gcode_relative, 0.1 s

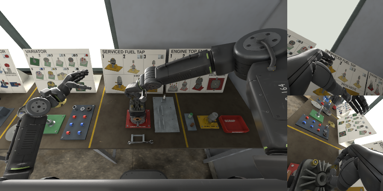R 478 57 182, 0 -1 -100, 42 91 -1, 5, tips 16 27 90, 15 52 92, 5 36 59, -8 33 54, -18 34 48. L 504 256 299, 38 -90 -22, -92 -35 -17, 81, tips 13 10 103, 18 -89 104, 3 -89 105, -11 -90 102, -24 -88 86. Base. Head 0 53. Camera 128 1 674, 60 0 -80, 0 -100 0

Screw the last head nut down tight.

T1 G91 G1 X0.0 Y0.0 Z0.0 A0.0 B0.0 C0.0 S4.7
T1 M100 (thumb) -3.9 0.9 0.0
T1 M100 (index) 3.0 -1.1 -0.5
